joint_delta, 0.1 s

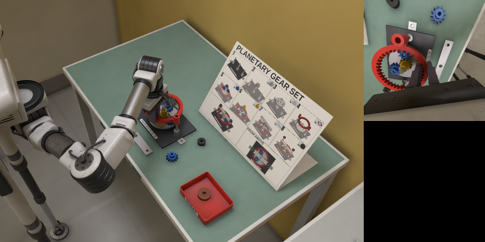R joints 77 103 -74 122 -71 96 105, 615 -91 948, 0 0 -100, -84 -55 0, 16. Torso joints 551. Base. Camera 311 -909 1932, 29 59 -76, 90 -44 0

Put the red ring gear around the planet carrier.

R501496494504493494501484
